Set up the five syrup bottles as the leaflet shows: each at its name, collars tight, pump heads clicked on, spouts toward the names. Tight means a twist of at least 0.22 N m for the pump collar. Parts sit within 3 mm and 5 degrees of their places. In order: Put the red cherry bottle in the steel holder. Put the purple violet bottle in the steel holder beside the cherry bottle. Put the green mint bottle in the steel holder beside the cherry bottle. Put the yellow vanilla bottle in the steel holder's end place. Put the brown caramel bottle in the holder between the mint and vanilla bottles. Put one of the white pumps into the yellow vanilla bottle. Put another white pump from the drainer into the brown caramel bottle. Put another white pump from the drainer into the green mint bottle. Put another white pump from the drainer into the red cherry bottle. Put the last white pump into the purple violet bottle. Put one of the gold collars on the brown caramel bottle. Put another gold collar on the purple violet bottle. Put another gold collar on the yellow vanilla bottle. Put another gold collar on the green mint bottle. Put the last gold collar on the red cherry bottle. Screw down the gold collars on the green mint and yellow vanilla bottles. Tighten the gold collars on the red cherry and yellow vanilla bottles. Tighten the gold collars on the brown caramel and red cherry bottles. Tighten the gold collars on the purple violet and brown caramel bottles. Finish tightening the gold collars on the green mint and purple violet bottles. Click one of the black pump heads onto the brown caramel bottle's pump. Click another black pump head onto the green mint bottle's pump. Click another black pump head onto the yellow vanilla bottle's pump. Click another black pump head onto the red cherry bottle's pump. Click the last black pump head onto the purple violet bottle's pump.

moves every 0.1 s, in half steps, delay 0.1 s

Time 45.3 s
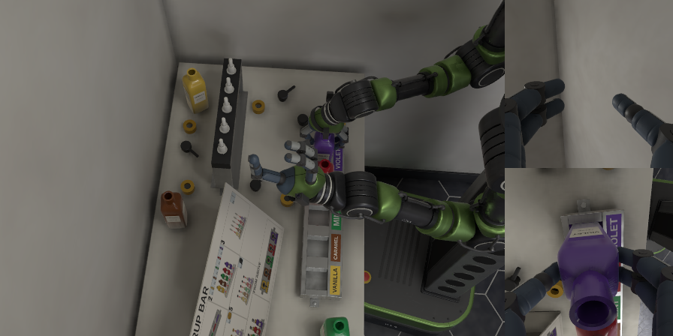C565 R542851431505600500600495491049t500467645i512533647m488533646e637803461 L504720358453412501412547502049t500534646i512467647m488467647e622801354

hold
hold
R502496500
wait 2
R502500500t500514497i500488498m500488498 L500504498494496496500t500508500i500492500m500492500
R502500500500502500500t500499500i500499500m500499500 L494512494484488491500t500510500i500491500m500491500
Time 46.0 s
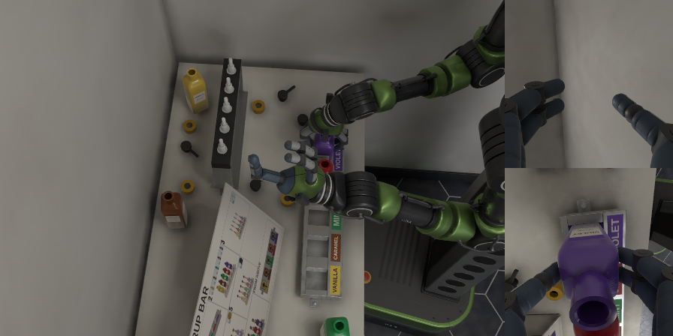C565 R542852431504600500600496491049t500467645i512533647m488533646e637803461 L504720358453412501412547502050t500534646i512467647m488467647e622801354

Rt500498500i500501500m500501500 L487528485469476482500t500508500
Rt500497500i500502500m500502500 L477544477453466474500
R502500500500502500500t500497500i500503500m500503500 L472562467440458463500
R502498500t500493500i500507500m500507500 L470574456434454455500
